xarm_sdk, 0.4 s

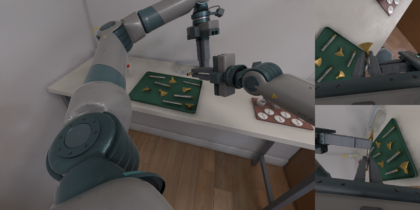R 487 501 162, -1 93 -38, -1 -38 -93, 10. L 538 510 166, 0 -38 -93, 1 -93 38, 12. Camera 94 79 470, 35 67 -65, 89 -46 0
right.set_servo_cartesian([486.9, 500.7, 161.8, -112.3, 0.6, 0.5])
right.set_gripper_position(64)
left.set_servo_cartesian([538.2, 509.7, 166.5, 157.8, 0.1, 0.5])
left.set_gripper_position(78)

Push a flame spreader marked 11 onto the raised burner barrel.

right.set_servo_cartesian([497.9, 500.8, 161.0, -112.2, 0.4, 0.3])
right.set_gripper_position(0)
left.set_servo_cartesian([537.7, 509.8, 165.9, 157.9, 0.3, 0.5])
left.set_gripper_position(0)
